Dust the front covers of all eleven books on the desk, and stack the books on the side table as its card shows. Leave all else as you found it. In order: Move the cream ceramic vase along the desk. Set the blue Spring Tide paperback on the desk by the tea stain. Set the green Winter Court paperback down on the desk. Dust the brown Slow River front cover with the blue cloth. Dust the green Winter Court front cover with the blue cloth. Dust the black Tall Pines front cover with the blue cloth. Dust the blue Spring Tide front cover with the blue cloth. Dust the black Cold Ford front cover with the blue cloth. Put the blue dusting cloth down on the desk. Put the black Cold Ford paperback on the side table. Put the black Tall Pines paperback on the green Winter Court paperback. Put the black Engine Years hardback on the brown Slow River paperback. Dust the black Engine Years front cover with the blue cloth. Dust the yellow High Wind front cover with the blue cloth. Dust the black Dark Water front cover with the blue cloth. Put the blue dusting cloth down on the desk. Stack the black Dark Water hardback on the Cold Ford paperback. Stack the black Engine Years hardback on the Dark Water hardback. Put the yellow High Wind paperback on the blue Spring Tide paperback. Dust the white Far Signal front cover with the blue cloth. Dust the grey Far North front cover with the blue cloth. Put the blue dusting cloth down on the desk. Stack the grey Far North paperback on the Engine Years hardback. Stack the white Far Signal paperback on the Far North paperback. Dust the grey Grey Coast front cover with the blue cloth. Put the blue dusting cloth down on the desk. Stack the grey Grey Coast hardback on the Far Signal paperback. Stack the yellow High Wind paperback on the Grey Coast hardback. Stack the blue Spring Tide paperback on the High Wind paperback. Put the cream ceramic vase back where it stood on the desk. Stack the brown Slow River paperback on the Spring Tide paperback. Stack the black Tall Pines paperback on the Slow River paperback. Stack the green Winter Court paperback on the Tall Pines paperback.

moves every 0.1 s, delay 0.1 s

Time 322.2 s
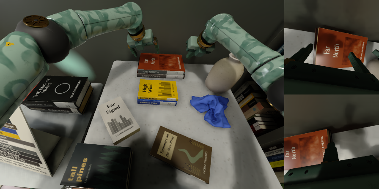C552 R565592384489587547599514497000e587549288 L510588387532590531594473480110e449531313 E509552

R501522497500499500500 L502521499
R499521498 L502520499
R498517499 L503517499
R494510500 L505509499
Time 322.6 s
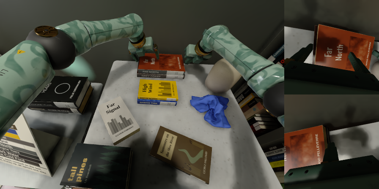C552 R565602383488588547599514498000e586555287 L512598387532590531594473480110e451537312 E509552

R491503500 L508503499
R489499500 L510499499
R489499500 L511499498
R487499500 L513499498
